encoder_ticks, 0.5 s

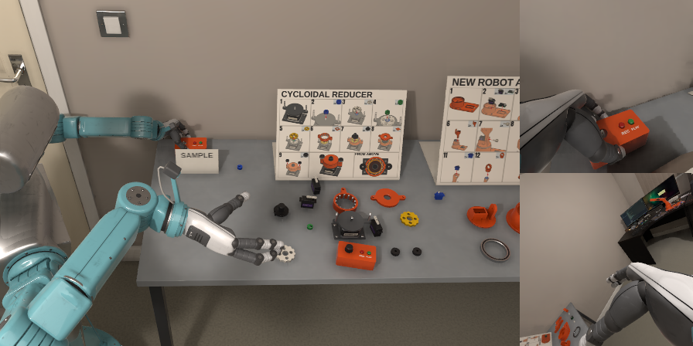R joints 30 129 16 133 -113 75 0, 487 -389 503, 97 8 -22, 4 -98 -20, 96, tips 15 -12 123, 21 106 124, 4 106 125. L joints 46 50 -41 98 15 -69 115, 640 364 42, 51 -27 -81, -46 -89 1, 37, tips 15 -10 124, 14 -80 125, 7 -45 62. Torso joints 204. Base. Camera 172 -897 1216, 37 61 -70, 87 -49 4
2386,3512,2233,3565,766,2898,2048,96,15,-12,123,21,106,124,4,106,125,2574,2615,1577,3167,2216,1266,3351,37,15,-10,124,14,-80,125,7,-45,62,204,0,0,2048

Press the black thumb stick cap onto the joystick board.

2386,3512,2233,3565,766,2898,2048,96,15,-12,123,21,106,124,4,106,125,2574,2615,1577,3168,2216,1266,3352,44,15,-6,124,15,-87,125,7,-43,71,205,0,0,2048
